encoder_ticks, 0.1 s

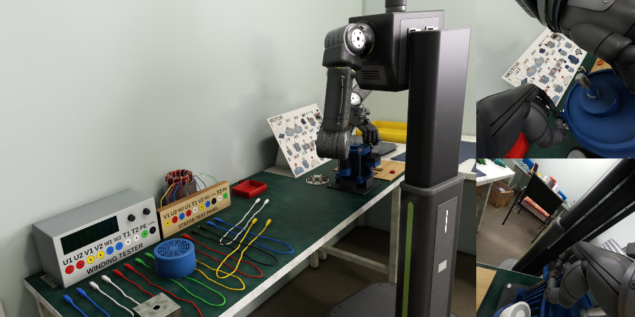R joints 72 34 -121 113 106 -60 -103, 216 -103 168, -11 3 -99, -98 18 11, 10, tips 15 24 91, 14 55 91, 6 37 62, -8 34 55, -18 33 50. L joints -11 22 -56 127 -28 -71 47, 292 14 168, 11 -3 -99, -96 25 -11, 8, tips 15 -24 90, 15 -55 91, 6 -36 62, -8 -34 56, -18 -32 49. Torso joints 870. Base. Camera -779 1151 627, 81 -50 -29, -55 -83 -8
2862,2431,666,3335,3249,1368,879,10,15,24,91,14,55,91,6,37,62,-8,34,55,-18,33,50,1924,2299,1414,3490,1733,1236,2578,8,15,-24,90,15,-55,91,6,-36,62,-8,-34,56,-18,-32,49,870,0,0,2048

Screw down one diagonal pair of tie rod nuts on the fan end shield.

2862,2431,666,3335,3249,1368,880,9,15,24,90,14,55,92,5,37,62,-8,34,55,-17,33,50,1928,2301,1415,3489,1740,1238,2574,2,15,-28,90,15,-50,91,6,-36,62,-8,-34,56,-18,-33,50,870,0,0,2048
